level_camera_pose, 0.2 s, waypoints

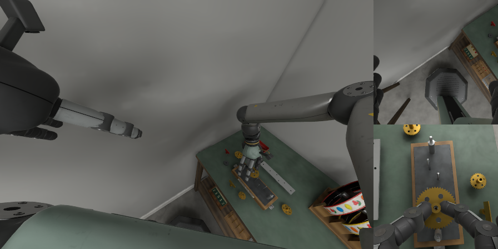R 346 620 259, 25 84 -48, -87 -3 -50, 7, tips 0 -13 145, 23 88 141, 0 12 147, -23 82 142. L -163 159 139, 6 91 42, 99 0 -15, 126, tips 0 76 145, 23 -74 147, 0 -74 147, -23 -74 147. Base. Camera 752, 0 74 67, 100 0 0
R587655315525584452413497450007t500500500i500500500m500500500r500500500 L459540285506591542599500485126t500500500i500500500m500500500r500500500 B500500500

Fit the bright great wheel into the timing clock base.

R587656315524585452413497450000t500506498m500491497
